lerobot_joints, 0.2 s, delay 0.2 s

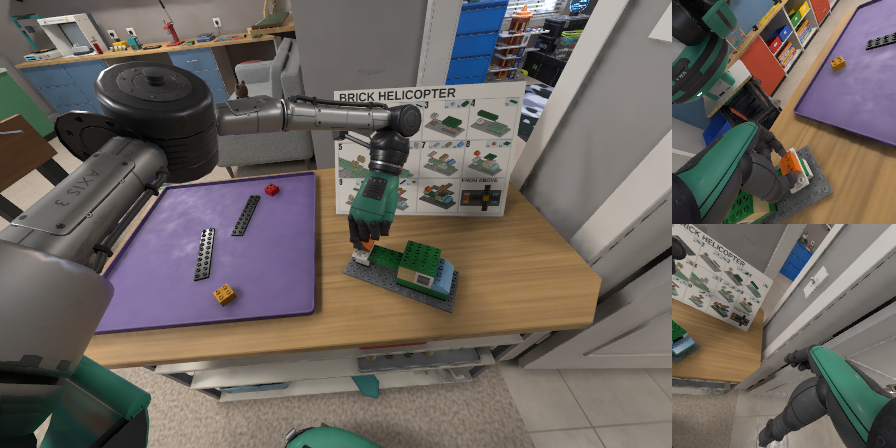R joints 76 79 -13 129 -89 107 -137, 389 -303 357, 0 0 -100, 100 -1 0, 96, tips 15 -12 123, 21 106 124, 4 106 125, -13 107 122, -28 104 102. L joints 112 21 -115 70 128 -103 -141, 496 126 82, 0 1 -100, 99 -10 0, 13, tips 15 -28 124, 15 -68 125, 7 -45 62, -10 -43 56, -22 -41 51. Torso joints 167. Base. Camera 179 32 460, 63 30 -71, 36 -93 -8
{"right_j1.pos": 76.2, "right_j2.pos": 79.3, "right_j3.pos": -12.9, "right_j4.pos": 128.5, "right_j5.pos": -89.1, "right_j6.pos": 106.9, "right_j7.pos": -137.0, "right_grip.pos": 100, "right_thumb_x.pos": 15.0, "right_thumb_y.pos": -12.0, "right_thumb_z.pos": 123.1, "right_index_x.pos": 21.1, "right_index_y.pos": 105.7, "right_index_z.pos": 124.2, "right_middle_x.pos": 4.0, "right_middle_y.pos": 106.3, "right_middle_z.pos": 125.3, "right_ring_x.pos": -12.5, "right_ring_y.pos": 106.7, "right_ring_z.pos": 121.6, "right_little_x.pos": -28.2, "right_little_y.pos": 104.4, "right_little_z.pos": 102.2, "left_j1.pos": 112.5, "left_j2.pos": 21.2, "left_j3.pos": -114.6, "left_j4.pos": 70.4, "left_j5.pos": 128.5, "left_j6.pos": -103.2, "left_j7.pos": -141.4, "left_grip.pos": 14, "left_thumb_x.pos": 14.9, "left_thumb_y.pos": -28.4, "left_thumb_z.pos": 123.7, "left_index_x.pos": 14.6, "left_index_y.pos": -68.0, "left_index_z.pos": 124.8, "left_middle_x.pos": 6.5, "left_middle_y.pos": -45.0, "left_middle_z.pos": 62.3, "left_ring_x.pos": -9.8, "left_ring_y.pos": -42.6, "left_ring_z.pos": 55.6, "left_little_x.pos": -21.9, "left_little_y.pos": -41.3, "left_little_z.pos": 50.8, "t1.pos": 167.2, "forward.pos": 0.0, "left.pos": 0.0, "turn_left.pos": 0.0}

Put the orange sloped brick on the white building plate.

{"right_j1.pos": 76.7, "right_j2.pos": 78.8, "right_j3.pos": -13.3, "right_j4.pos": 128.3, "right_j5.pos": -89.4, "right_j6.pos": 107.3, "right_j7.pos": -137.0, "right_grip.pos": 100, "right_thumb_x.pos": 14.9, "right_thumb_y.pos": -12.0, "right_thumb_z.pos": 123.1, "right_index_x.pos": 21.1, "right_index_y.pos": 105.6, "right_index_z.pos": 124.3, "right_middle_x.pos": 3.9, "right_middle_y.pos": 106.3, "right_middle_z.pos": 125.3, "right_ring_x.pos": -12.6, "right_ring_y.pos": 106.7, "right_ring_z.pos": 121.6, "right_little_x.pos": -28.2, "right_little_y.pos": 104.3, "right_little_z.pos": 102.2, "left_j1.pos": 111.3, "left_j2.pos": 20.8, "left_j3.pos": -114.7, "left_j4.pos": 69.7, "left_j5.pos": 127.8, "left_j6.pos": -102.6, "left_j7.pos": -142.0, "left_grip.pos": 0, "left_thumb_x.pos": 18.1, "left_thumb_y.pos": -63.3, "left_thumb_z.pos": 108.0, "left_index_x.pos": 21.5, "left_index_y.pos": -32.9, "left_index_z.pos": 108.9, "left_middle_x.pos": 6.6, "left_middle_y.pos": -45.1, "left_middle_z.pos": 62.2, "left_ring_x.pos": -10.0, "left_ring_y.pos": -42.4, "left_ring_z.pos": 55.6, "left_little_x.pos": -21.5, "left_little_y.pos": -41.3, "left_little_z.pos": 50.8, "t1.pos": 166.7, "forward.pos": 0.0, "left.pos": -0.1, "turn_left.pos": 0.0}
